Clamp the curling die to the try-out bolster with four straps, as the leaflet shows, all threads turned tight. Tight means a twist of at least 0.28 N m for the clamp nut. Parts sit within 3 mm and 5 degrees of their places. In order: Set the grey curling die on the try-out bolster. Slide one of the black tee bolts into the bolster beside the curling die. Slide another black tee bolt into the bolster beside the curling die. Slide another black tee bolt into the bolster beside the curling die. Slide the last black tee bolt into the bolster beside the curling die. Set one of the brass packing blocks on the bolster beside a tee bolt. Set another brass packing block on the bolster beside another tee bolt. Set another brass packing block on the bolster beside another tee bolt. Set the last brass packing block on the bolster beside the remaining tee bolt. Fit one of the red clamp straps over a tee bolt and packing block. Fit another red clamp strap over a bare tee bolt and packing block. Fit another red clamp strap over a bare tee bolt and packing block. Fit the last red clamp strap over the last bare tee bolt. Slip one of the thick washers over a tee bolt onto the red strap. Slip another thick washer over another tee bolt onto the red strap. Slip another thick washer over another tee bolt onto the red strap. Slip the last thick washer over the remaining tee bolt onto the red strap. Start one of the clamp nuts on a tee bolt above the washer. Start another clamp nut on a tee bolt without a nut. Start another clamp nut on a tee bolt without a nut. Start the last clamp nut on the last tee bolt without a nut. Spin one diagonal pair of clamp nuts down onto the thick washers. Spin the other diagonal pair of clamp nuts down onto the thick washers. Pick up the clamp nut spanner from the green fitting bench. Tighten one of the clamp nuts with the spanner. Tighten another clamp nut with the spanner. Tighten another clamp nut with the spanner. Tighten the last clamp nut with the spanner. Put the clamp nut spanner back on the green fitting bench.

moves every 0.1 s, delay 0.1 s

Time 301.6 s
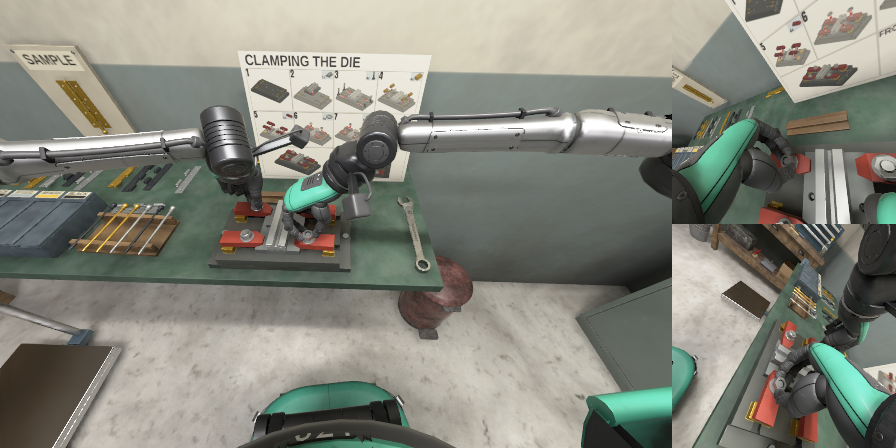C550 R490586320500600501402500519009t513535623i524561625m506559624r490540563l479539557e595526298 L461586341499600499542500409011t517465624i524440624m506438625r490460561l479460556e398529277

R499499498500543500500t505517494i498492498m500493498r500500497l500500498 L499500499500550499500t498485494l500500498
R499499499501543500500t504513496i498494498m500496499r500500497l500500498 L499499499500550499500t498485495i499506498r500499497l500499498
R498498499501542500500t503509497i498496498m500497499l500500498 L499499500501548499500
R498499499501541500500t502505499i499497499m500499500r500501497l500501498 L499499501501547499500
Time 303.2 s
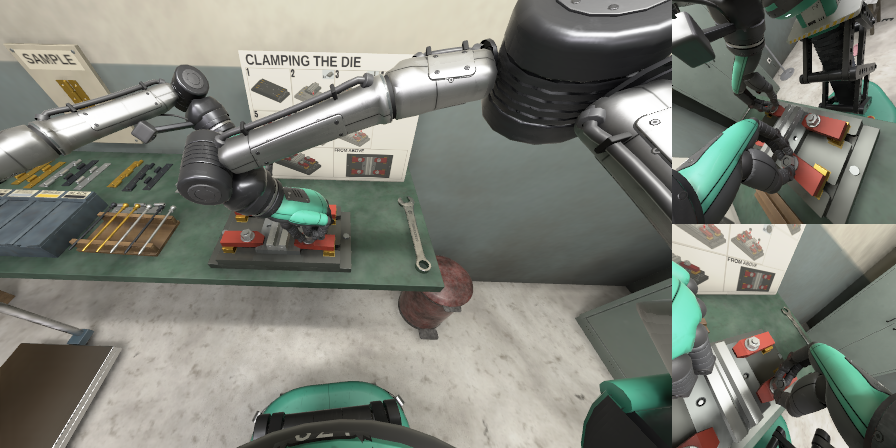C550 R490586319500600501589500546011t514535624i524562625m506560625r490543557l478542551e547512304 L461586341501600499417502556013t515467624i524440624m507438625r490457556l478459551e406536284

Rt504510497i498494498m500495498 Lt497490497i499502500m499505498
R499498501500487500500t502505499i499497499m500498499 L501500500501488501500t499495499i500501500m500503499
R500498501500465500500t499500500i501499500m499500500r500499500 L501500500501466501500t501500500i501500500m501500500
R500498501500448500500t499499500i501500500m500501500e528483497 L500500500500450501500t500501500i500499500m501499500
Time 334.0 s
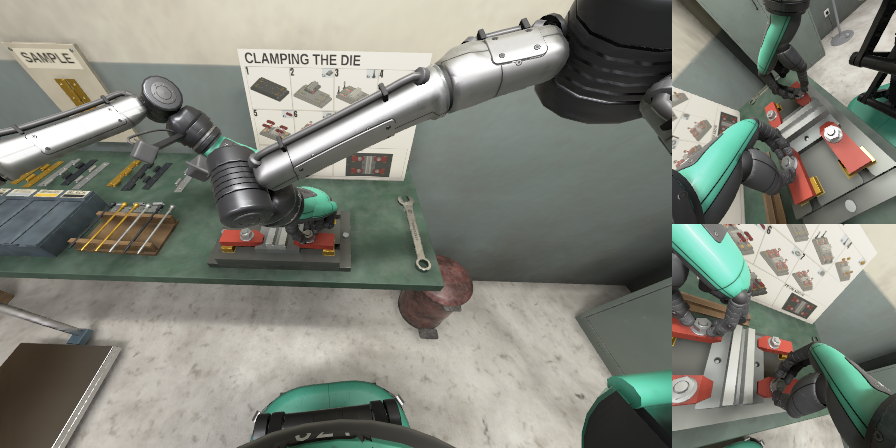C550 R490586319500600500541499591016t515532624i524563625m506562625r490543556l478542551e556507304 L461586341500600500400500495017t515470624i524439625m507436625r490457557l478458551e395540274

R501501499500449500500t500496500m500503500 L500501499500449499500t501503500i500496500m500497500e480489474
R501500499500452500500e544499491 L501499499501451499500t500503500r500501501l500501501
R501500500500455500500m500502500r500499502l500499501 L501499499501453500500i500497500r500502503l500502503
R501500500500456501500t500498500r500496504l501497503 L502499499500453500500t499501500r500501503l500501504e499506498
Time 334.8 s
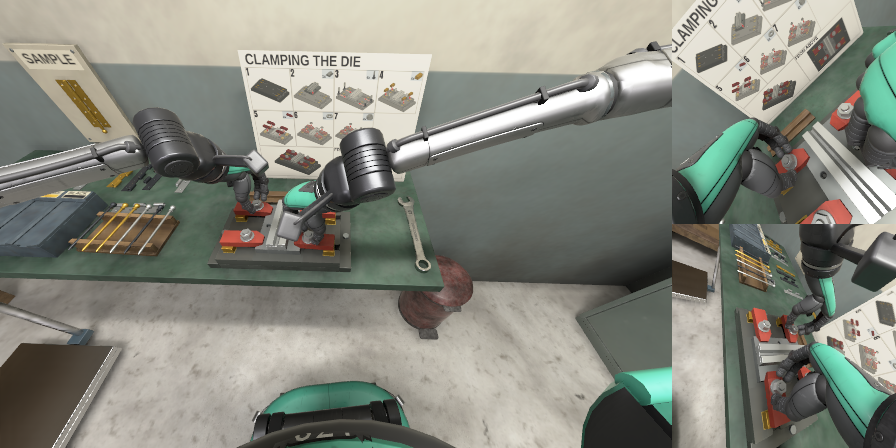C550 R490586319501600501420500560025t515527624i523567625m506567625r490541561l478540555e588508297 L461586341500600500490500400025t515473624i524433625m507433625r490460564l478460556e387538264

R500500502500475501500l501499504e504500498 L500499500500469501500l501500502
R500500502r500500502 L500500500500485501500r500500501l501500502
R500500500500497500500
R500500499r500499501
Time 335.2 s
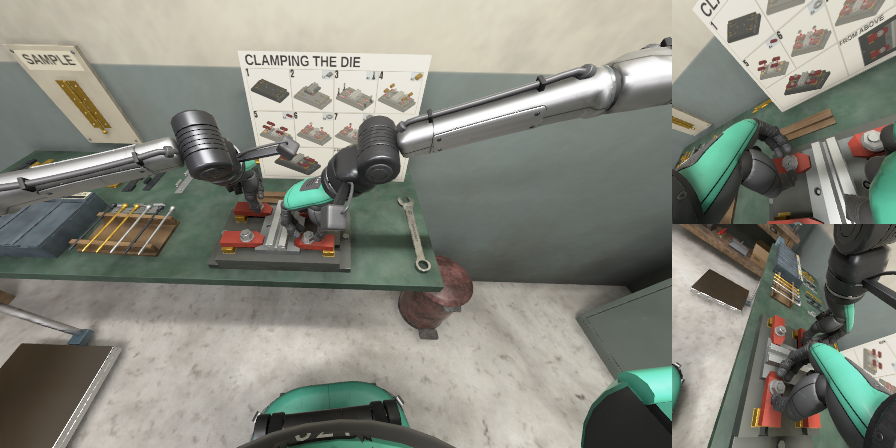C550 R490586319500600501406499534025t515527624i523567625m506567625r490541565l479539559e590507296 L461586341500600501525501403025t515474624i524433625m506433625r490460566l479460558e393539271

Rr500499501 Ll500501501
Lm500501500
R500500500500492500500t500505500i500496500m500496500 L500500500500491500500t500496500i500504500m500505500
R500500500500479500500e507528506 L500500500500478500500
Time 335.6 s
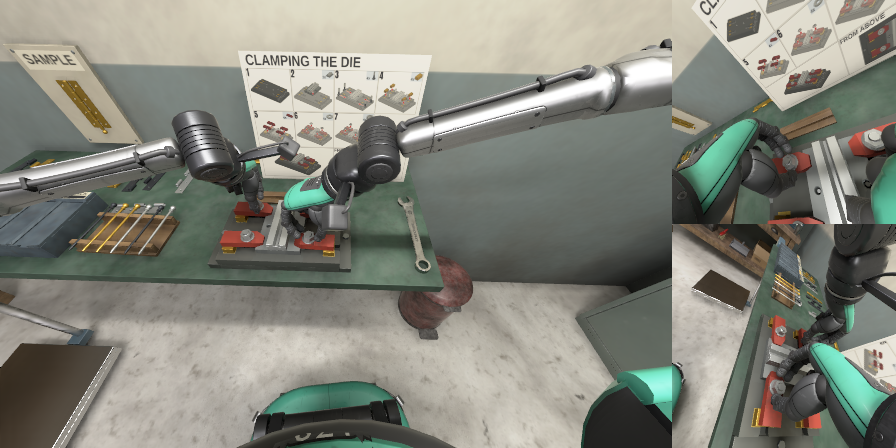C550 R490586319500600501406499533025t515527624i523567625m506567625r490540566l479539559e591507296 L461586341500600500526500403025t515473624i524433625m506433625r490460566l478461560e393539272

R500500501500470500500t500505500i500495500m500496500e511545508 L501500500499469500500t500496500i500504500m500505500
R501500502500464500500t500502499i500499500m501500500e504556510 L501500501499462500500t500496500i500504500
R501500502500456500500t501514496i499495498m500495498r500500498l500501499e491554512 L501500500499455500500t500493498i499503499m500504498r500500499e534499528
R500501500499465501500t503525490i499489496m499490495r500500497l501500497 L501500499500465501500t502482493i498508497m500509495r500500497l501500498e526485522
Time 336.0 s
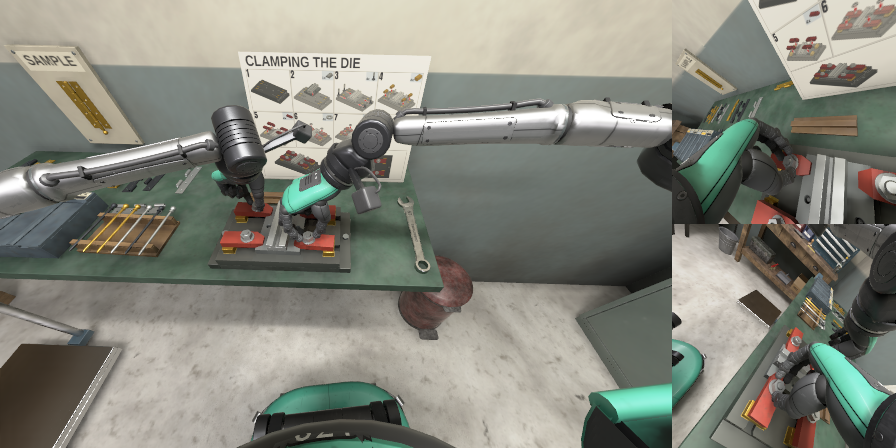C550 R490586320500600501401500488017t515531624i523563625m507563625r490540566l479539559e593523299 L461587341501600500568499426015t515469624i524438625m506439626r490460566l478461560e401540279

R500500500500501501500t503531486i498485494m499486493 L500499500500501501500t503476490i498511496m500512494e500479502
R500500499501533499500t503531485i498484494m499487494r500500497l501500497 L499498500500533500500t504478491r500500497l501499497e476485482
R500499498501544499500t503531486i497482493r500500497 L499498499500545500500t504475490i498513495m499513494r500500497
R499500498500543500500t505529487l500500498 L500499500501545500500i497514495l501500497
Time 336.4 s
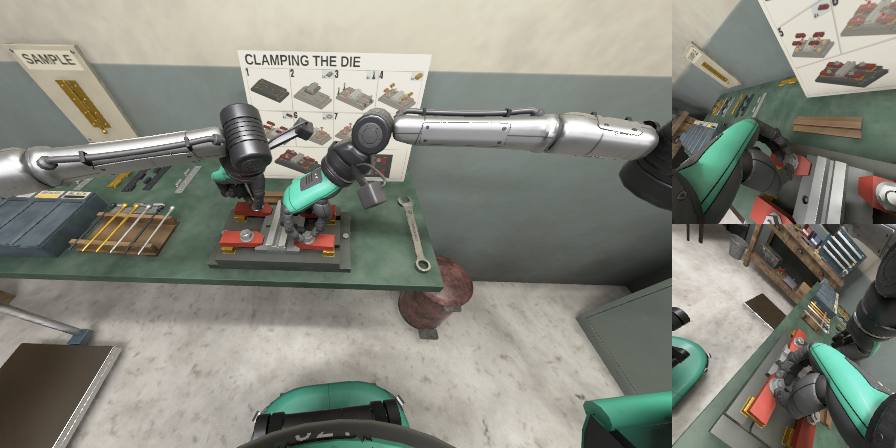C550 R490586320500600501400500498010t514536623i524562625m505560623r490540562l479539556e593528299 L461586341500600500561500420005t515461621i524440624m506442624r490460563l479461557e402534281

R500501499500542500500t506525489i497485494m500490496r500500497l500500498e502488497 L500502500500546500500t503482492i498509497r500500497l500500498
R500504499500542500500t505517493i498492498l500500498e496502502 L500503500499548500500t502487495i499507498m500507497r500500497l500500498
R500504499500543500500t504511496i498496499m501496499r500501497l500501498e490504506 L500503500500550500500t501494498i500504499m501504498l500500498
R500504499500543500500t504505499i499498500m501498500l500501498e481501510 L501503499500550499500t500498500i500501500m501502500r500499497l500499498
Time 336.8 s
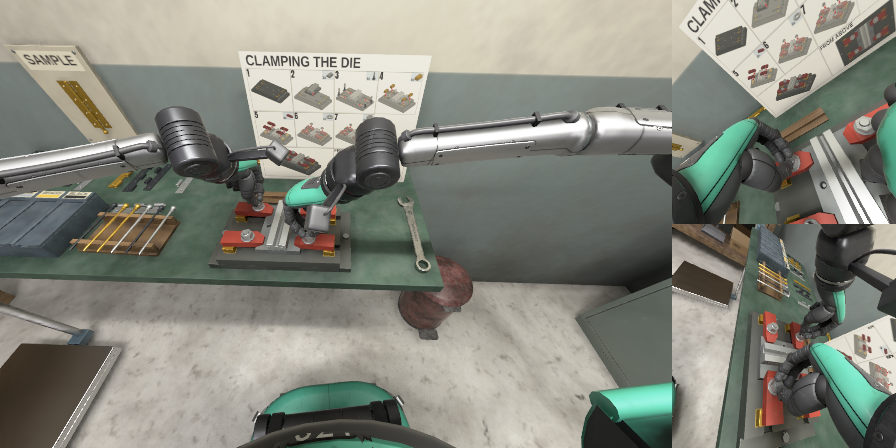C550 R490585320500600500417500555001t512541621i524557623m505557623r490540559l479539554e596523298 L461586341499600500499500400001t516459621i523442624m505444624r491460559l479460554e391534269

R499504499501543499500t503501500i499500500m501500500r500501498e473500514 L501503499499550499500t500501500i500499500m501500500l500499498
R499504499500544499500t503499501i500501501m501501501r499501499l500501499e466500516 L502503499499549499500t499504501i500499500m500499500
R500504499500544499500t503497501i500502501m500502501r499502499e460498515 L502504499500547499500t499505501r499498500
R500504500500546499500t503496501i500503501m500502501r499501501l500501501e456499514 L502504498500548499500t499505502i501499501m500498501r499499501l500500501
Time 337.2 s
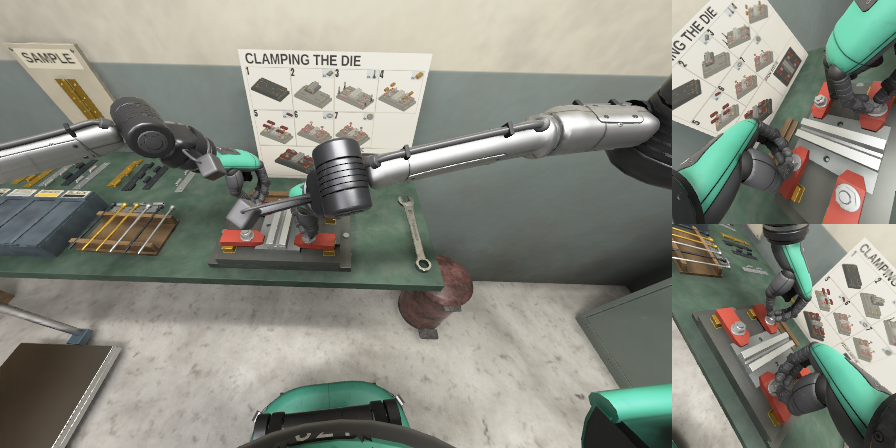C550 R490584319500600500465500594002t513540622i523556624m506558624r490541557l478541552e586522302 L460585341499600500434500425003t516461622i523440624m506444623r491459557l479459552e386534262

R499504499500548499500t502495501r500500502l500500502e451497512 L502504498499550500500t499499500i500502500m501499500
R499504499500551499500i501504501m500502500r500499504l501499503e449496509 L502504498499552500500t500492498i500505499m501502500
R499504499500555499500t502497502i500501501m500501500l501499503e448494505 L502504498499555500500r500499499l500499499
R499503499500557499500t503501501i500498500m500499500l501499501e447485499 L501504497499556500500t500497500i500503500
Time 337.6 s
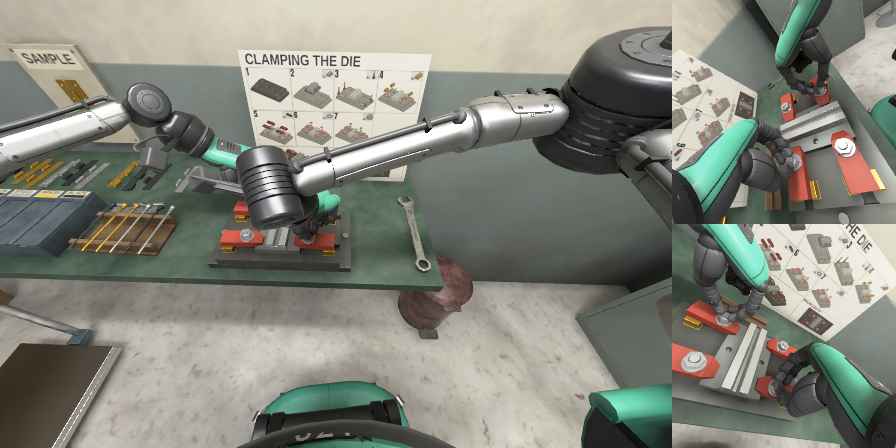C550 R490585319499600500534501594006t513539622i523560625m506561625r490541560l478540554e568521307 L461585342500600501401500486001t515460622i523442624m506446623r490458558l478459553e390537269

R499503499500558498500t503502500m500497499r500500499e449475493 L501504497498557500500t500501500i500501500m500499501
R499503500501548499500t503503500i499496499m500496499l500500499e460476491 L500504498499547500500t501501500m500498501
R499502501501526499500i499495499r500501498l500501498 L500504500499526500500t501502500i500500501r500501501l501501501
Rt503500501i499496499m500499500r500501498 Lt501503501i500499501m500496502r500501502l501501502
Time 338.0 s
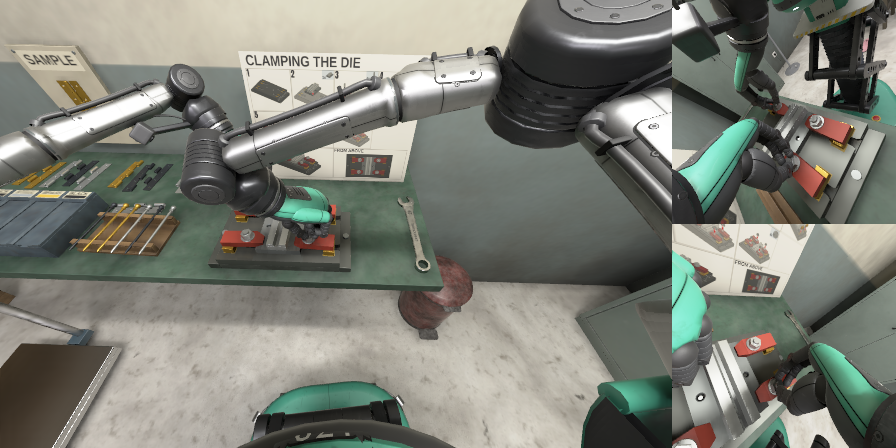C550 R490585319499600501588500547004t513540622i523560625m506559624r490541560l479540554e549513305 L461585341501600500415501553001t515461622i523443624m506447622r490457557l478458552e405538283

Rt502498501i500497499 Lr500501503l501501503
Rt502497501i500499500m500501501 L500504499r500501503
Rt501499500m500501500 Lt500503501i500498500
Rt500501500i499500500m500500499 Lt500506501i500496500m501492502r500500502l501501502
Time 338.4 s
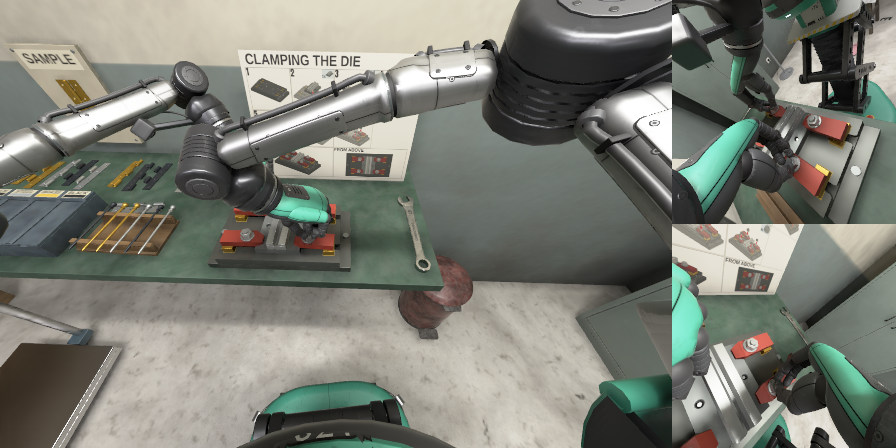C550 R490585319500600501589500545004t513540623i524560625m506559625r490542558l478541553e547512305 L461585341501600500417501556003t515462623i523442625m506446623r490459560l479460555e406538284

Rt500499500i500501500m500501500 Lt500510502i500493501m501488503r500500503l501502503
Rt500498500i500502500m500502500 Lt500511502i500492501m500487503r500499503
Rt500497500i500502500m500503500 Lt500510501m500487503r500500502l500500502
Rt500495501i500503500m500503500 L500503500i500497500m500487504r500500502l500500501
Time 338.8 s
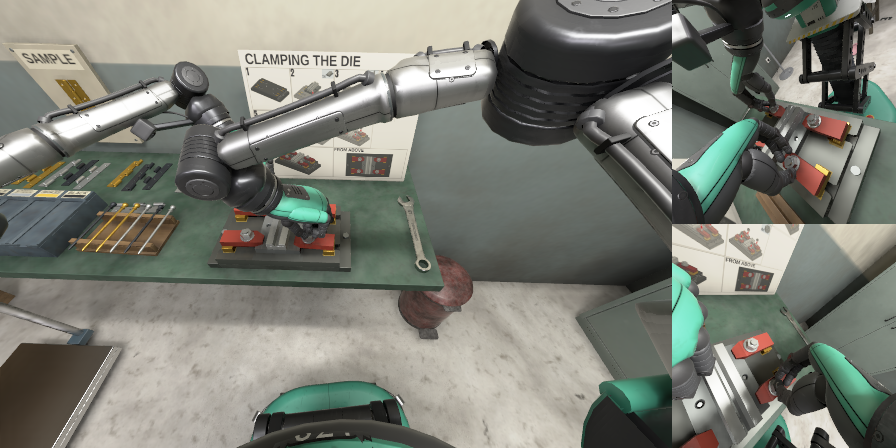C550 R490585319500600501589500545005t512540622i523562626m506560624r490542558l478541553e547512304 L461585341501600500417501556018t515472624i523434626m506441622r490459564l479462558e406538284

Rt501488502i500506500m500506501r500500502l500500502 Lt500501500m500486504l500500501
Rt503484503i500505500r500500503 Lm500496501r500501501l500500501
Rt503482503m500504501r500500504l501497503 Lm500502499r500501501
Rt503489502r500500503l501498503 Lm500504499
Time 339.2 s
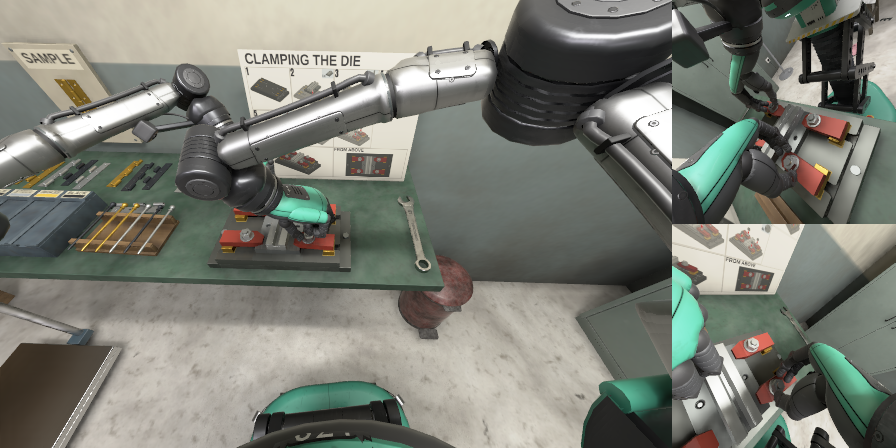C550 R490585319500600501589500545022t514529624i523567626m506566625r490542560l478541555e547512304 L461586341501600499417501556028t515474624i523433626m506429626r490459565l479461559e406538284

R500499500500500500500t501499500l500499504 L500498500
R500497500t500503500r500500502 L500496500
R500494500t499504500r500500502l500500502e499493498 L498491502
R500492500e500488496 L495485507
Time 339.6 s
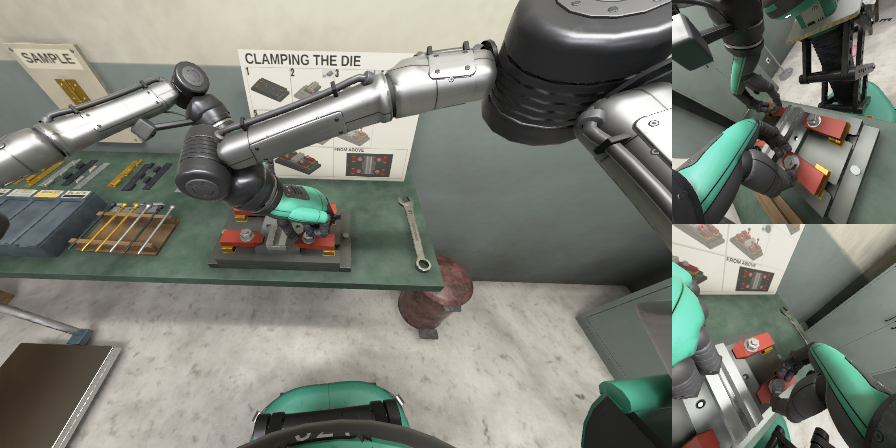C550 R490585319500600500589500545027t516525624i523568626m506567625r490542564l478539559e547512304 L461585341501600499417501556026t515474624i523433626m506432625r490460566l479461559e406538284

R500491500r500499501e500488496 L492479514
R500493499r500499501e500489496 L489479519
R500494500e498490496 L488481520
Rr500499501 L490486516
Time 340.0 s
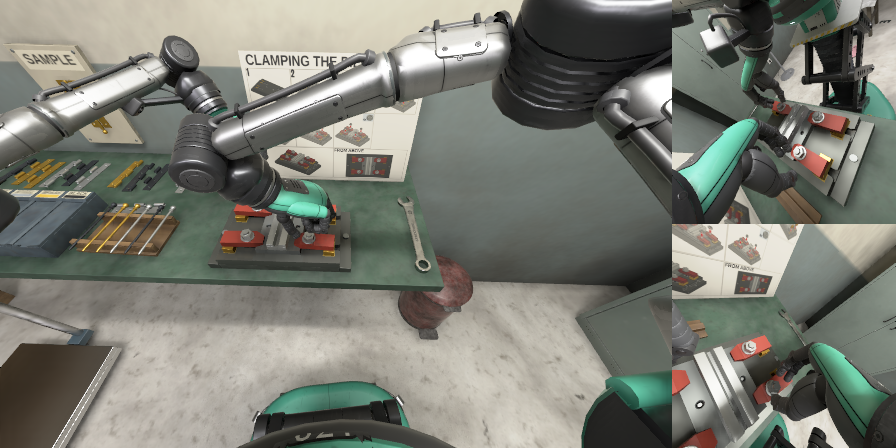C550 R490582319500600501589500545026t515526625i523568626m506567625r490541565l478539559e547508303 L457577347501600499417501556026t515474624i523433626m506432625r490460566l479461559e410535287

R500499500 L494492509
R500499500
L499499501
hold
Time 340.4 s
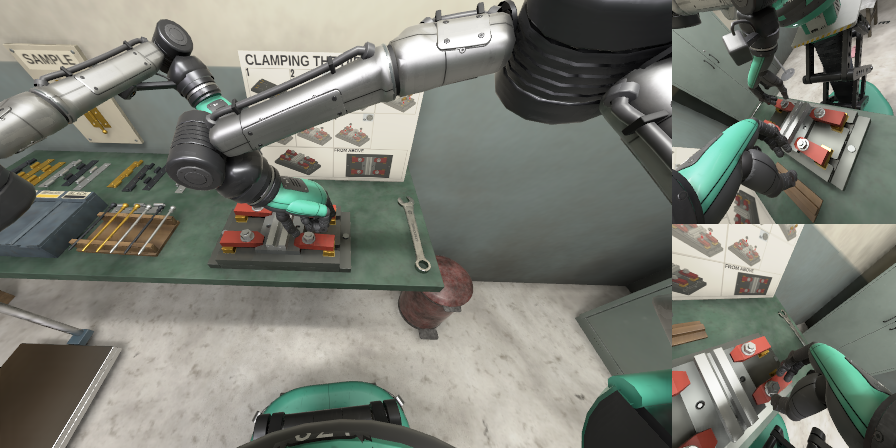C550 R490581319500600501589500545026t515526625i523568626m506567625r490540566l478539559e547507302 L455574351501600499417501556026t515474624i523433626m506432625r490460566l479461559e414533289

L500500500
Rt500499500i500501500
Rt500492501i499510502m500494496
Rt500479502i497523502m499481479
Rt500468500i496532499m499478463
Rt501470497i495527496m500486461
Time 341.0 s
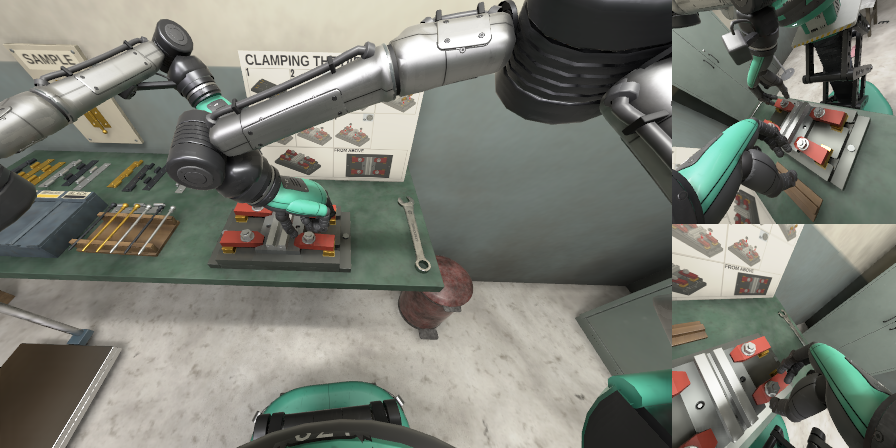C550 R490581319500600501589500545035t515518626i522578628m506558618r490540566l478539559e547507302 L455574351501600499417501556026t515474624i523433626m506432625r490460566l479461559e415532289

Ri494516496m501495474
Rt500492498
Rm501499494
Rm500500496
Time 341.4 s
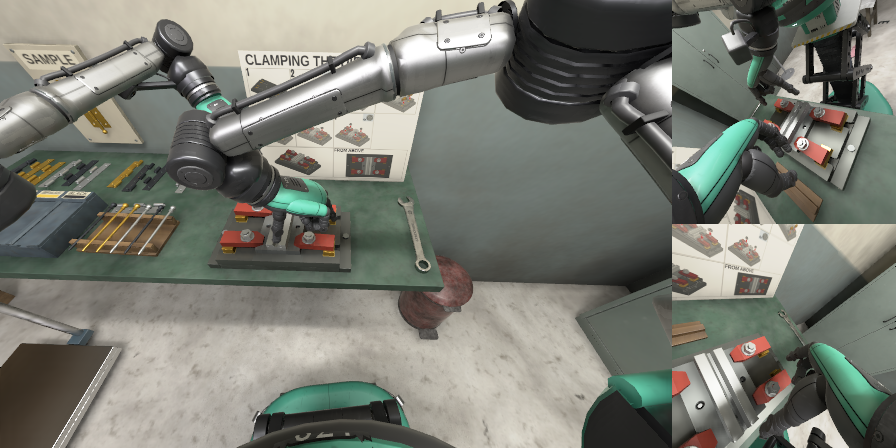C550 R490581319500600501589500545070t515489623i516606624m506543579r490540566l478539559e547507302 L455574351501600499417501556026t515474624i523433626m506432625r490460566l479461559e415533289

R500498500t500509501i500495501
R501494500t500514501i500490502
R506490502t500514499i500487502m500500499
R516487507t500511494i500486495
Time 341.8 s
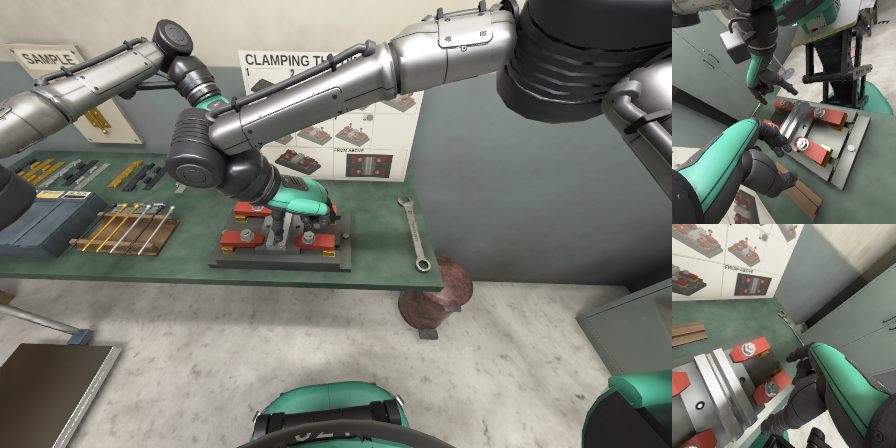C550 R490580319500600501589500545060t515496624i515601625m506543575r490540566l478539559e547506302 L455574351501600499417501556026t515474624i523433626m506432625r490460566l479461559e415533289

R528487513t500511487i500488492
R541490519t501511484i500490485e538491498
R550494523t501510488i501490487e541483492
R555496525t501512494i501490491e543484489
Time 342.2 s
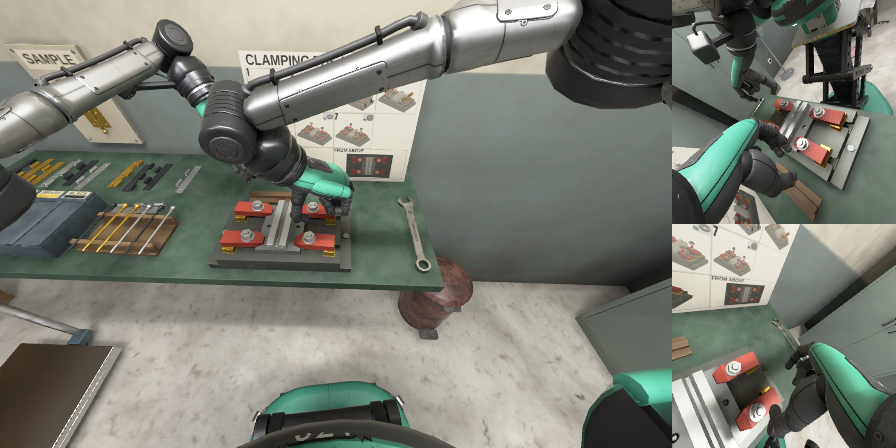C550 R501575325500600501589500545036t516512613i515583617m506543574r490540566l478539559e558503302 L455574351501600499417501556026t515474624i523433626m506432625r490460566l479461559e415533289

R553496525t501508498i501494498e543491489
R549498522t500505498i501494497m500500499r500500499e541500491
R539498519t500498499i501498499m501500500r500500501e531501492
R527498512t500499500i500497499m500500501r500500501
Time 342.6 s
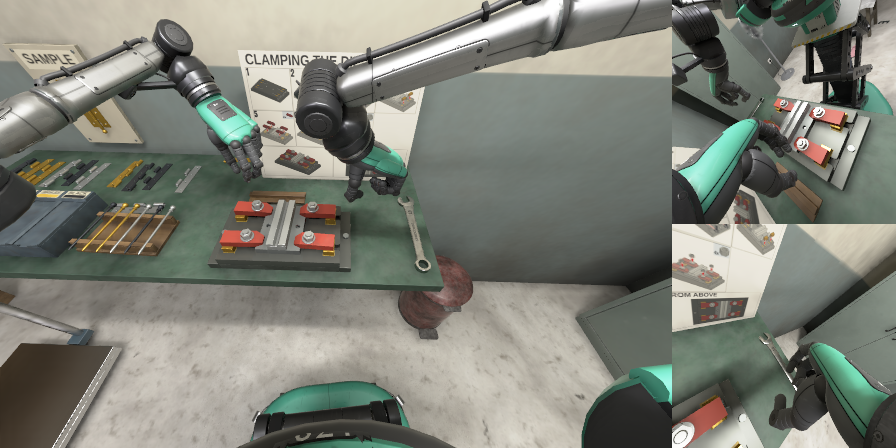C550 R522574335499600500589500545020t517523606i516573608m506543574r490540566l478539559e576499297 L455574351501600499417501556026t515474624i523433626m506432625r490460566l479461559e414533289

R514499506t500500501i500498501m500500501
R505499502t500503501
R501499501t500507498i501493498m500500498r500500498l501501499
Rt500501500i500499500m500500499r500500499l501500500
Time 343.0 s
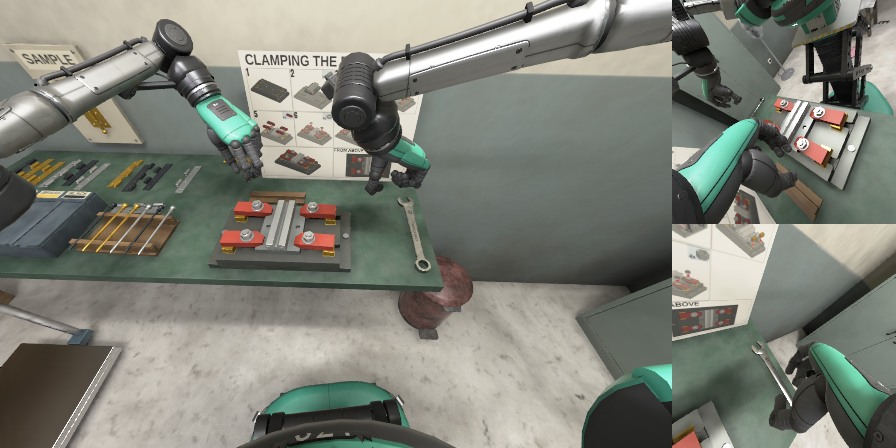C550 R530574339500600500589500546019t517523607i517570608m506543575r490540567l478539559e582499296 L455574351501600499417501556026t515474624i523433626m506432625r490460566l479461559e415533289

Ri500501500
Rt500498501m500500501l500500501
hold
R499500499
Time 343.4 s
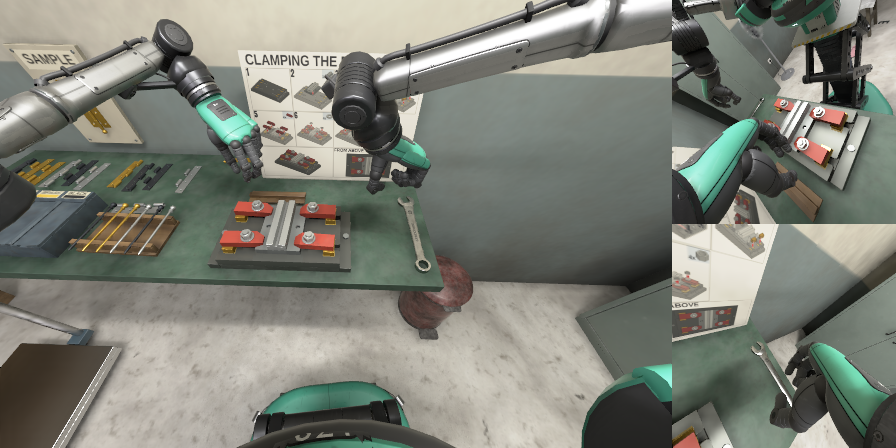C550 R530573339500600501589500545017t517524607i517569607m506543574r490540566l479539559e582499296 L455574351501600499417501556026t515474624i523433626m506432625r490460566l479461559e415532289

hold
hold
hold
B497502500
B489507500
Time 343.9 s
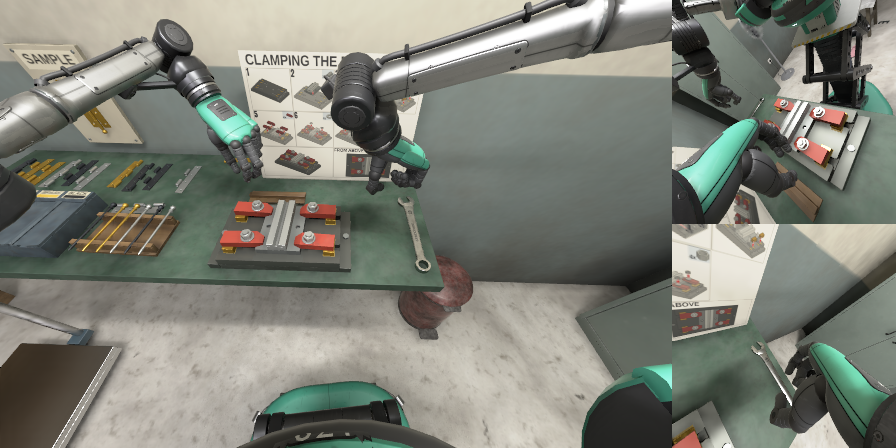C550 R530573339500600501589500545016t517525607i517569607m506543574r490540566l479539560e582499296 L455574351501600499417501556026t515474624i523433626m506432625r490460566l479461559e415532289

B477514500
L498498496501500500500 B466520500
B461523501
B462522501
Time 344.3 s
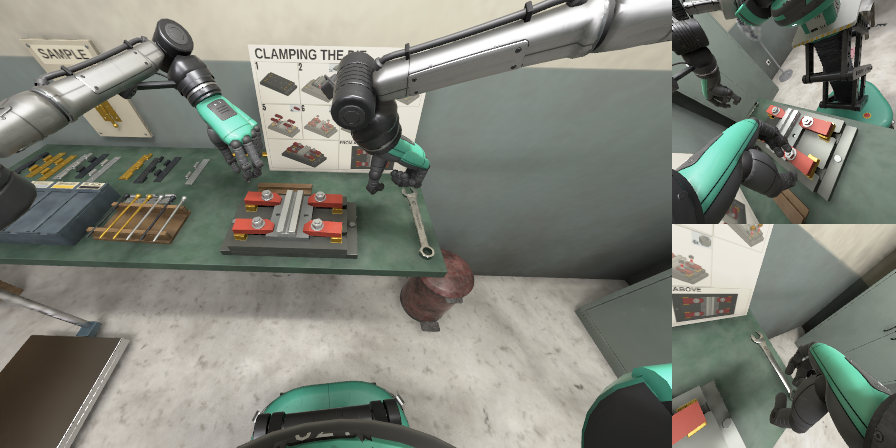C550 R530574339500600500589500545016t517525607i517569607m506543574r490540566l479539560e583499297 L455575351500600499417501556026t515474624i523433626m506432625r490460566l479461559e415532291

B470518500
B482511500
hold
hold
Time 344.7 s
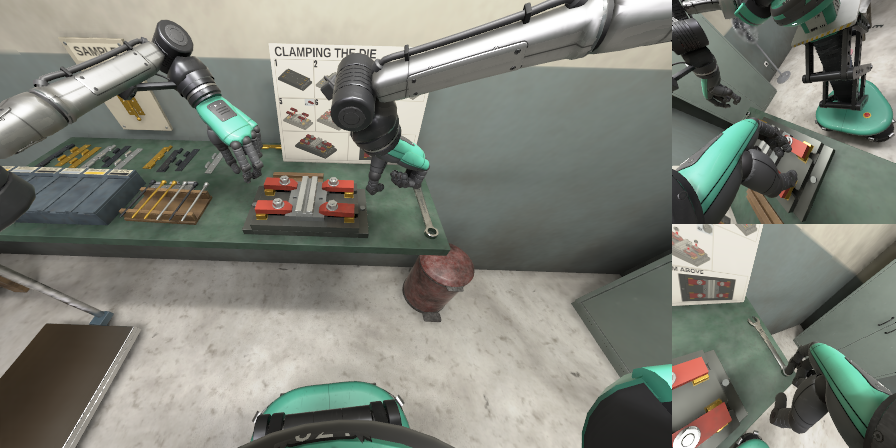C549 R530573339500600501589499545016t517525607i517569607m506543574r490540566l479539560e583499297 L455574351501600500417500556026t515474624i523433626m506432625r490460566l479461559e415533291

L502501503
hold
R499497497
hold
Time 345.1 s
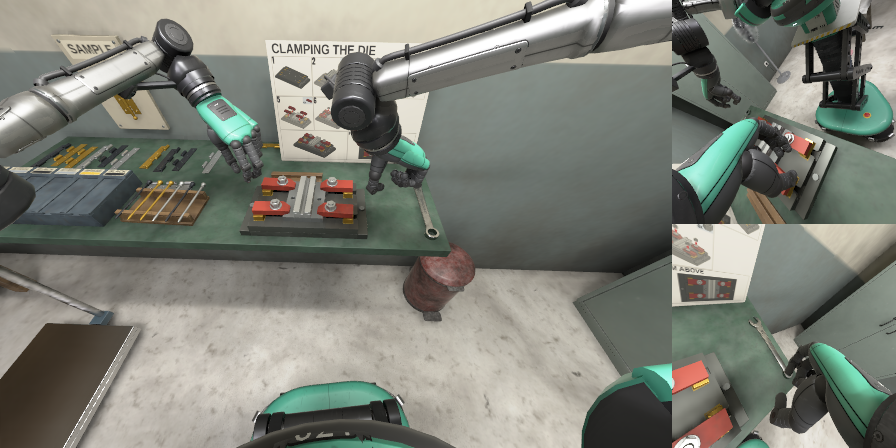C550 R530574339500600500589500545016t517525607i517569607m506543574r490540566l479539560e582499295 L455574351500600499417501556026t515474624i523433626m506432625r490460566l479461559e414532289

hold
hold
hold
hold
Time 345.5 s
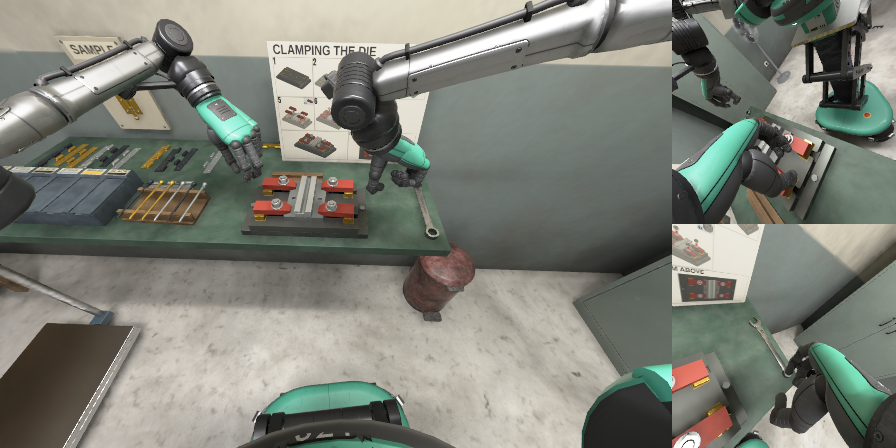C550 R530573339500600500589500545016t517525607i517569607m506543574r490540566l479539560e582499295 L455574351500600500417501556026t515474624i523433626m506432625r490460566l479461559e414532289

R504501502500502500500
R510503507500504500500
R521509515500508500500
R530513521500512500500
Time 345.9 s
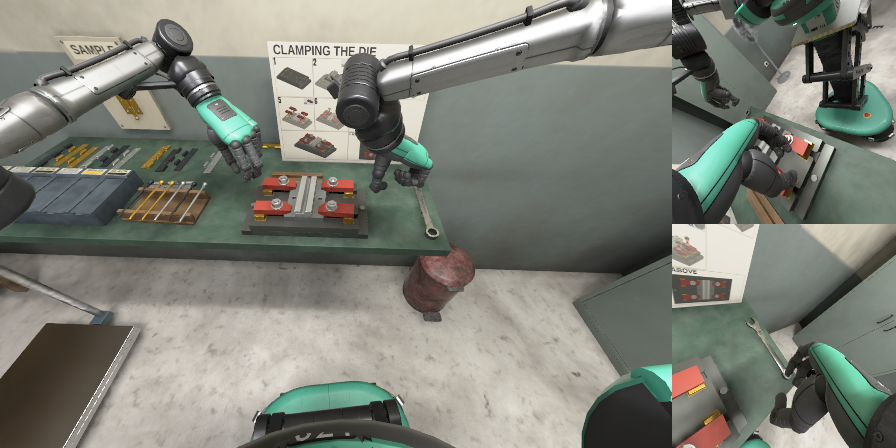C550 R533574341500600500591500542016t517525607i517569607m506543574r490540566l479539560e583500296 L455574351501600500417501556026t515474624i523433626m506432625r490460566l479461559e415533289

R538517527500515500500
R543520531501517500500e507515504
R544522531501518500500e504515505
R541521529501517500500e503516505
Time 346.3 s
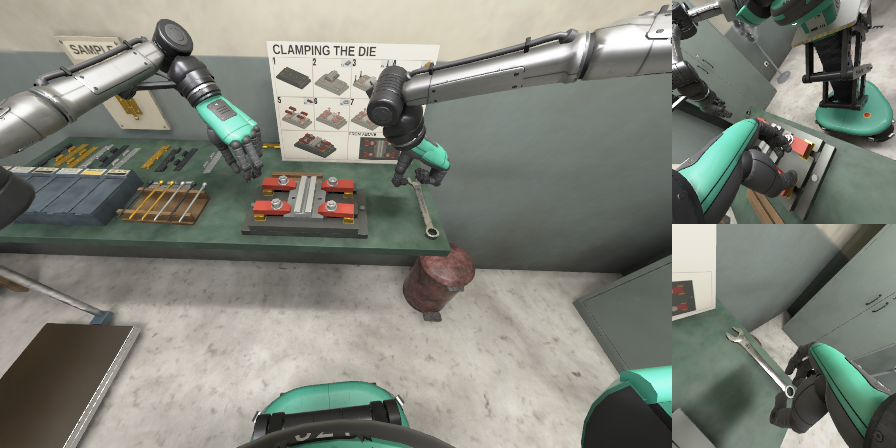C550 R549582353500600501598500520016t517525607i517569607m506543574r490540566l479539560e586506297 L455574351500600500417501556026t515474624i523433626m506432625r490460566l479461559e414533289

R533519523501513500500e500515506
R524517517500510499500
R513512510
R505509504501502500500
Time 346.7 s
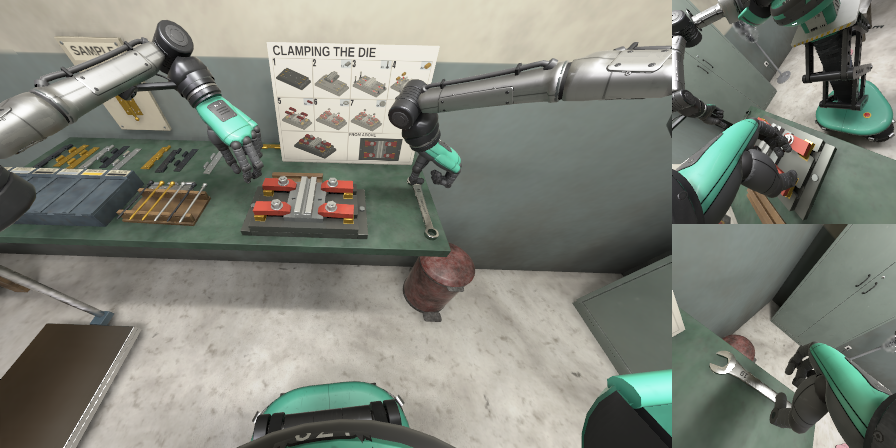C550 R561590363500600501600500502016t517525607i517569607m506543574r490540566l479539560e586512299 L455575351500600500417501556026t515474624i523433626m506432625r490460566l479461559e414533289

R501503501501501500500
hold
hold
hold
R500504499
